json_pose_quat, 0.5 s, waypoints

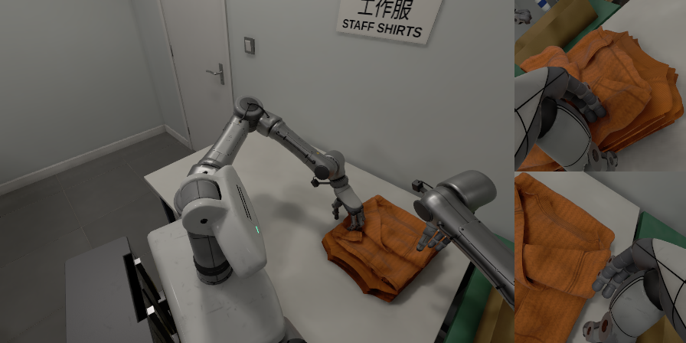R 606 -143 188, -33 0 -94, 94 0 -33, 40, tips 14 22 134, 25 79 136, 7 79 135, -12 80 131. L 576 97 57, 0 0 -100, -12 99 0, 48, tips 14 -21 134, 23 -84 135, 7 -86 135, -11 -82 131. Base. Camera -3 -257 792, 40 67 -63, 85 -53 -2
{"right": {"position": [0.606, -0.143, 0.188], "rotation": [0.119, -0.697, -0.697, 0.121], "gripper": 0.040, "thumb": [0.014, 0.022, 0.134], "index": [0.025, 0.079, 0.136], "middle": [0.007, 0.079, 0.135], "ring": [-0.012, 0.080, 0.131]}, "left": {"position": [0.576, 0.097, 0.057], "rotation": [0.000, 0.058, -0.998, 0.000], "gripper": 0.048, "thumb": [0.014, -0.021, 0.134], "index": [0.023, -0.084, 0.135], "middle": [0.007, -0.086, 0.135], "ring": [-0.011, -0.082, 0.131]}, "base": [0.000, 0.000, 0.000]}

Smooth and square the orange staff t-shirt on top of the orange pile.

{"right": {"thumb": [0.014, 0.021, 0.134], "index": [0.025, 0.080, 0.136]}, "left": {"position": [0.576, 0.100, 0.058], "rotation": [0.001, 0.059, -0.998, -0.001], "gripper": 0.044, "thumb": [0.013, -0.021, 0.134], "index": [0.024, -0.081, 0.135], "middle": [0.006, -0.080, 0.135]}}
